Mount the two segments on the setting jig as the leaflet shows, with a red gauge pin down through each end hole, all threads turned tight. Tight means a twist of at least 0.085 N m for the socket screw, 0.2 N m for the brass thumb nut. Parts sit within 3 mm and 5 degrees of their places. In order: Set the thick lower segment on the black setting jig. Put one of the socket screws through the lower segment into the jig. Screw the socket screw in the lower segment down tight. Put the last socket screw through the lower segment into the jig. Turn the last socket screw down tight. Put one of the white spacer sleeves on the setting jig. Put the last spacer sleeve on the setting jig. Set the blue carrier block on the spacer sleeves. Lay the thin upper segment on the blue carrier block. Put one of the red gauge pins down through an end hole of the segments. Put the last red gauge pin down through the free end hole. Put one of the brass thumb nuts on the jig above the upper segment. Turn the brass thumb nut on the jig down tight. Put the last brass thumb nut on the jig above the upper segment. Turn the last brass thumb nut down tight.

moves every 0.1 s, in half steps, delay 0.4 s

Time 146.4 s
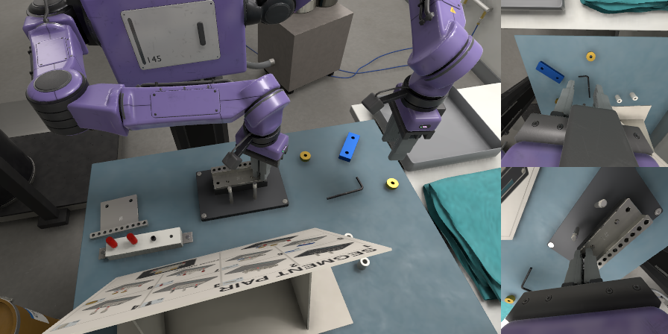C554 R501650350500600499425500566008e417593352 L568630350500600500501500400038e566553432

R502500502500650500500
R502500502500650500500e507454515
R502500500500650500500
R502500500500648500500e514452522
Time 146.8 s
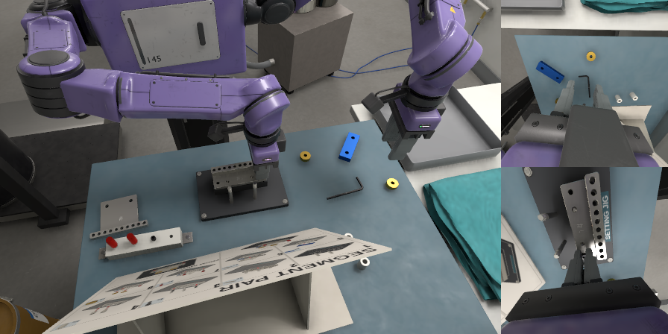C554 R501650350500600500516500599008e418584353 L568630351500600500501500400038e566553432

R502500500500648500500
R502500500500650500500e517454528
R502502500500650500500
R502502500500650500500e520458533
